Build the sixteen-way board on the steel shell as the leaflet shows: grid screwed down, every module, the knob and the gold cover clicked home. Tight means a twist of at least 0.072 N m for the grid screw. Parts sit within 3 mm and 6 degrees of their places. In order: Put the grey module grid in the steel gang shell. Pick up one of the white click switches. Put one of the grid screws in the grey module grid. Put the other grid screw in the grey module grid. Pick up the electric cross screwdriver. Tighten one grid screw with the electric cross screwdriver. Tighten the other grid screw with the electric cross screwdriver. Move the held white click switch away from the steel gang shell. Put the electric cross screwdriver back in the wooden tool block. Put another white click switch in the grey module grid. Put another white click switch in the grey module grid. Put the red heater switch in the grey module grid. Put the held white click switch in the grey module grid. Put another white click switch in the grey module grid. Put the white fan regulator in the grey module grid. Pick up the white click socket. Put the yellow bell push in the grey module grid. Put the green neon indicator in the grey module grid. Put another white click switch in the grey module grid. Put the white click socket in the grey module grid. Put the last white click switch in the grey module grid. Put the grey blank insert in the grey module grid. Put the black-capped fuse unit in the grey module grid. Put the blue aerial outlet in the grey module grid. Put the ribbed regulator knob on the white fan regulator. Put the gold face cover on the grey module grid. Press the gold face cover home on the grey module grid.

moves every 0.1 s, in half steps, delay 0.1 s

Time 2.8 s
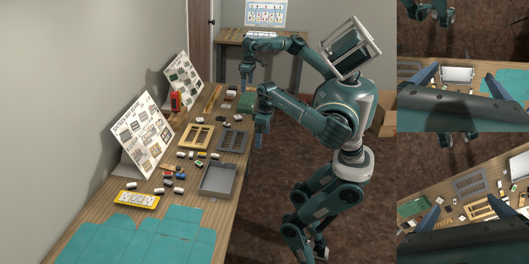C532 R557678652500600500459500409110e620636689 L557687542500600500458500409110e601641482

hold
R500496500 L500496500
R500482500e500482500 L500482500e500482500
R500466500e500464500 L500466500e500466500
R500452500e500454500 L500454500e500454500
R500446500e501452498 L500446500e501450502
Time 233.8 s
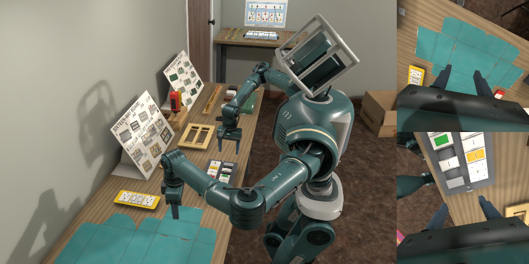C532 R530734593500600500405500531073e576656648 L475709466501600500489500401052e524649410

R506500631501514498500e582488525
R506500631502516501500e576486519
R506500633502516501500
R506500633500516500500
R506502631500516500500
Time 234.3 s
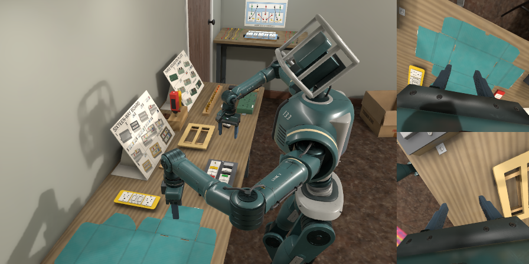C532 R532733631500600500411500545073e600654654 L475709466501600500489500401052e524650410

R506506633502516501500
R506514631502514501500
R505520627502514501500
R505528621500514500500
R504528612502514501500e467506498
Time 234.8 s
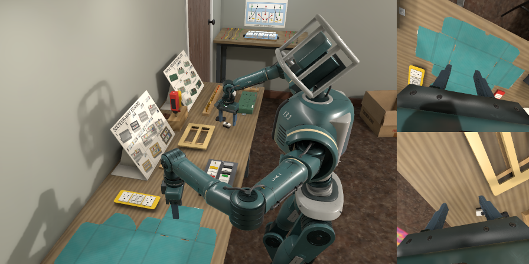C532 R534737666500600500418500557073e602656654 L475709466500600500489500401052e524650410

R503526593502512501500
R501518571502508501500
R500512542502504501500
R500506521
R500502508
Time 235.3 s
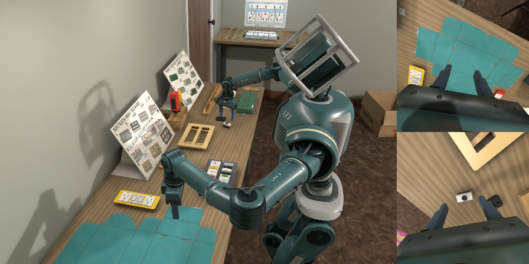C532 R535742685500600500423500564073e596658653 L475709466501600500489500401052e524650410

R499502502500502500500
hold
hold
hold
R501516498501498498486
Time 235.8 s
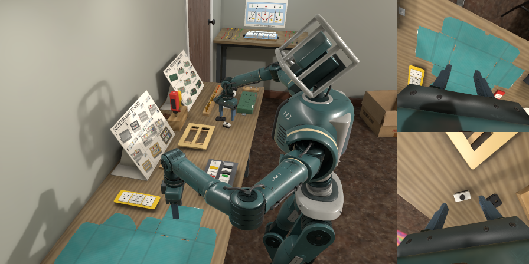C532 R534742686500600500423500564073e595658653 L475709466501600500489500401052e524650410

R502534499
R501544498500498500500
R501542498
R500528500
R500516500
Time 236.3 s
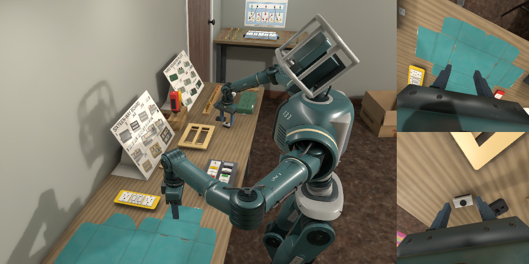C532 R535752686500600500422500563059e592662652 L475709466501600500489500401052e524650410

R500508500
hold
hold
R500498500500500500471
hold
hold
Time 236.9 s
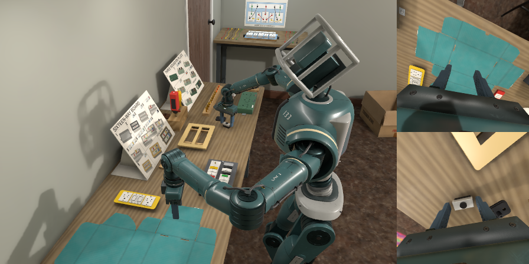C532 R535753685500600500422500563057e592663652 L475709466501600500489500401052e524650410

hold
hold
hold
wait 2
R500484500
R500464500
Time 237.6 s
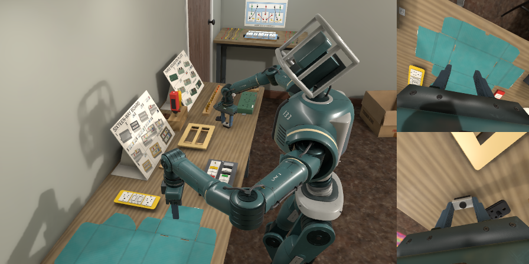C532 R535752686500600500422500563044e592662652 L475709466501600500489500401052e524650410

R498450493
R497444482500498500500
R497448455500496500500
R495454427500492500500
R494464402498490499500
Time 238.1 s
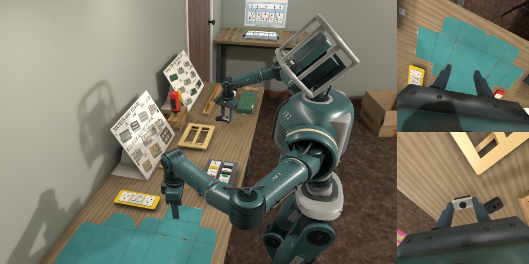C532 R534738677500600501420499561044e600656654 L475709466501600500489500401052e524650410

R492468387499488498500
R490472382499488498500e508486502
R488476379498488499500e498488499
R492484376498488499500e485494500
R492492374498488499500e475496499
